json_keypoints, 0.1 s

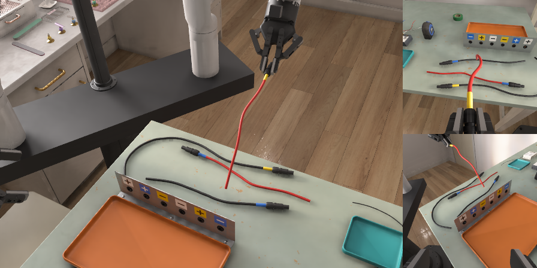R 519 -280 229, -1 82 -57, 99 -9 -14, 85. L 444 313 203, 49 -56 -67, -75 -67 1, 14. Camera 1096 -175 773, -65 29 -70, 46 89 -6
{"right": {"points": [519.4, -379.1, 296.9, 466.7, -275.8, 235.8, 570.6, -285.1, 221.4]}, "left": {"points": [384.8, 380.2, 283.4, 431.0, 301.9, 203.3, 456.6, 324.8, 203.1]}}

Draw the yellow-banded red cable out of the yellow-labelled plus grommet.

{"right": {"points": [519.5, -379.3, 296.8, 466.8, -276.0, 235.7, 570.7, -285.2, 221.3]}, "left": {"points": [392.2, 354.0, 287.2, 451.6, 287.5, 206.2, 464.9, 302.4, 206.2]}}
